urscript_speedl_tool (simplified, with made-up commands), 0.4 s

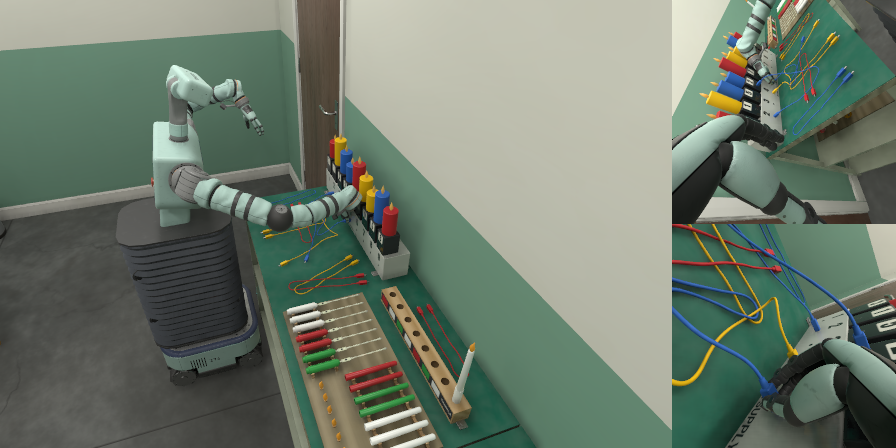R 47 1028 1401, 26 96 11, -40 0 92, 5, tips 16 30 104, 21 48 106, 6 48 105. L -376 837 1834, 15 98 14, -69 1 72, 81, tips 13 10 103, 18 -89 104, 3 -90 105. Base. Camera 1076, 0 60 80, 100 0 0

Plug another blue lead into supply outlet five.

right: speedl(in_tool([0.013, 0.005, -0.006, 0.00, 0.01, 0.00]), a=5)
right: rq_move(255)
right: set_thumb([0.000, 0.000, 0.000])
right: set_index([0.000, 0.000, 0.000])
right: set_middle([0.000, 0.000, 0.000])
left: speedl(in_tool([-0.003, -0.002, 0.002, 0.00, 0.00, 0.00]), a=5)
left: rq_move(0)
left: set_thumb([0.000, 0.000, 0.000])
left: set_index([0.000, 0.000, 0.000])
left: set_middle([0.000, 0.000, 0.000])
set_base([0.000, 0.000, 0.000])
